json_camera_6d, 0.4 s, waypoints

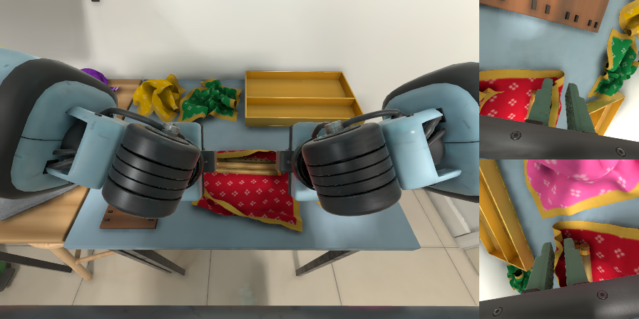R 103 -2 400, 0 -5 100, -1 100 5, 14. L -81 -4 400, 1 -6 100, -1 -100 -6, 18. Base. Head 0 54. Camera 368, 0 -58 -81
{"right": {"position": [0.103, -0.002, 0.400], "rotation": [1.000, 0.009, 0.005, -0.009, 0.999, 0.049], "gripper": 0.014}, "left": {"position": [-0.081, -0.004, 0.400], "rotation": [-1.000, 0.006, 0.006, -0.006, -0.998, -0.064], "gripper": 0.018}, "base": [0.000, 0.000, 0.000], "head": [0.002, 0.950]}

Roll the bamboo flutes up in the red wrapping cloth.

{"right": {"position": [0.103, -0.003, 0.400], "rotation": [1.000, 0.007, 0.003, -0.007, 0.998, -0.056], "gripper": 0.022}, "left": {"position": [-0.081, -0.006, 0.400], "rotation": [-1.000, 0.006, 0.004, -0.006, -0.999, 0.042], "gripper": 0.022}, "base": [0.000, 0.000, 0.000], "head": [0.001, 0.950]}
